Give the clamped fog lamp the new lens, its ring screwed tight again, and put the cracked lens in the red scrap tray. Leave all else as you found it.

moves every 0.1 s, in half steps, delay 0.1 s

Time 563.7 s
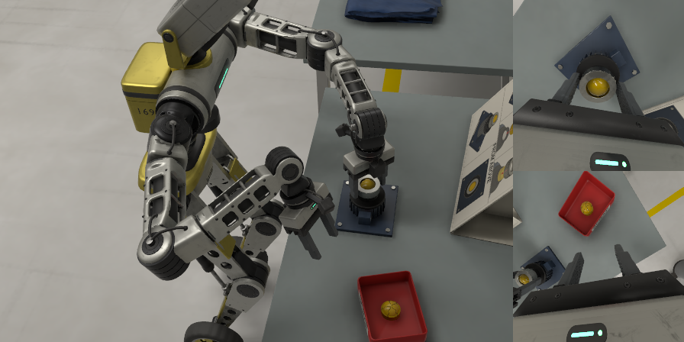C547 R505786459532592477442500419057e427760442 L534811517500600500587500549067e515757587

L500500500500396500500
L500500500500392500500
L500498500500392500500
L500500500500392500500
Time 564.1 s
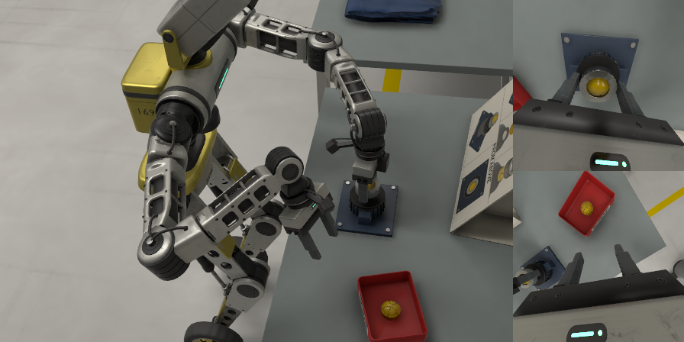C547 R505786459532592477442500419057e427760442 L534811517500600500529500596067e515758587

L500500500500392500500
L500500500500394500500
L500500500500394500500
L500500500500392500500
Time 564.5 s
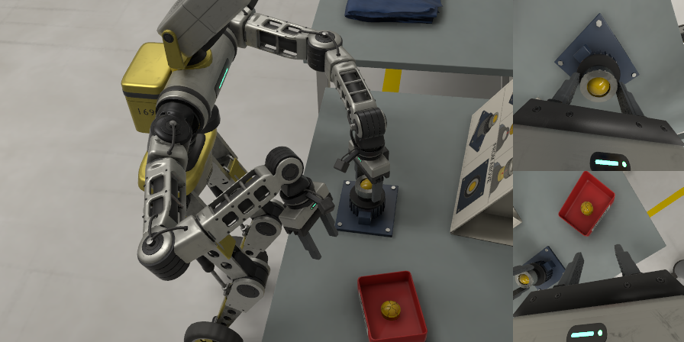C547 R505786459532592477442500419057e427760442 L534811517500600500452500587067e515758587

L500500500500392500500e500506500
L500500500500392500500
L500500500500392500500
L500500500500394500500
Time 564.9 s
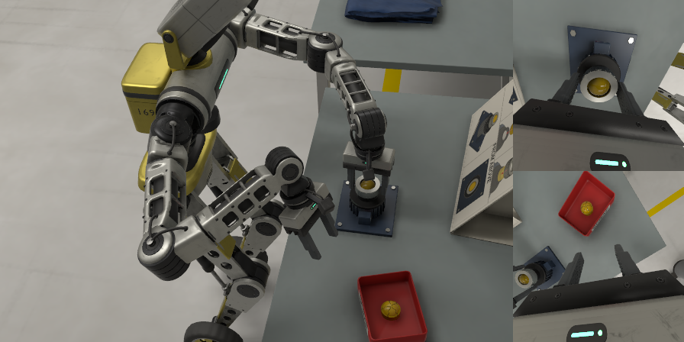C547 R505786459532592477442500419057e427760442 L534811517500600500403500525067e515759587

L500500500500394500500
L500500500500392500500
L500500500500392500500
L500500500500392500500e499510502
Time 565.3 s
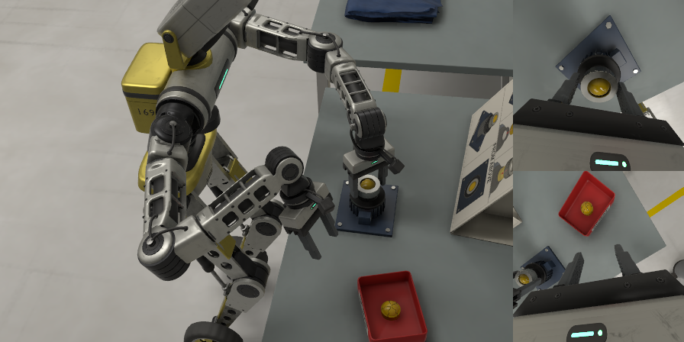C547 R505786459532592477442500419057e427760442 L534811517500600500420500440067e515759587

L500500500500392500500
L498502499500400500500
L500500500500438500500
L500500500500478500500
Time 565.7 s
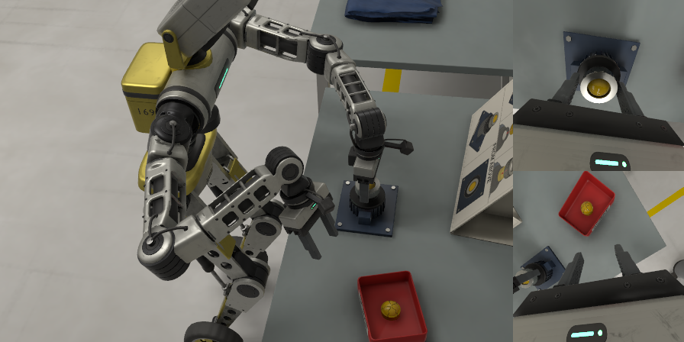C547 R505786459532592477442500419057e427760442 L534811517500600500472500404067e515761587

hold
L500500500500500500480
hold
hold
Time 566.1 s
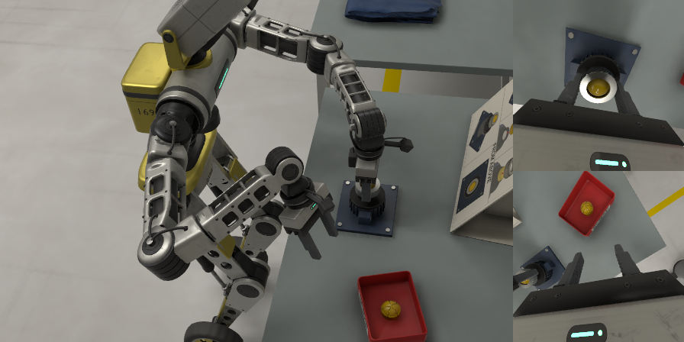C547 R505786459532592477442500419057e427760442 L534811517500600499476499403057e515761587

hold
L499500502502508501500
L499500502502546501500
L499500502500586500500
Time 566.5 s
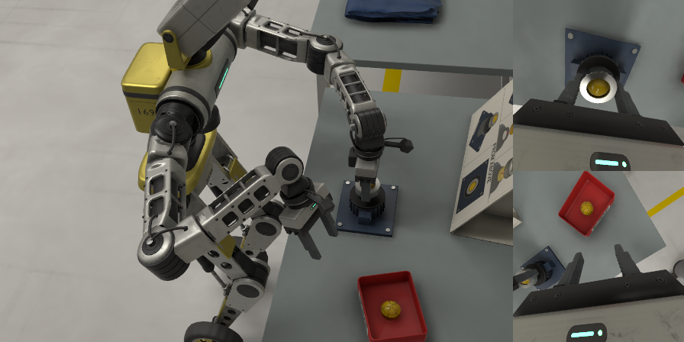C547 R505786459532592477442500419057e427760442 L534811517500600499470499405057e515761587

L499500502501604498500
L501500503501608498500
L501500503501608498500
L501500503501608498500
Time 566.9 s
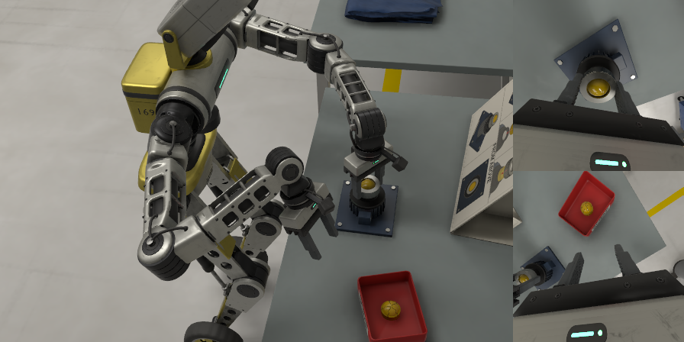C547 R505786459532592477442500419057e427760442 L534811517500600499413500452057e515760587

L501500503501608498500
L501500503501608498500
L501500503501608498500
L501500503501608498500
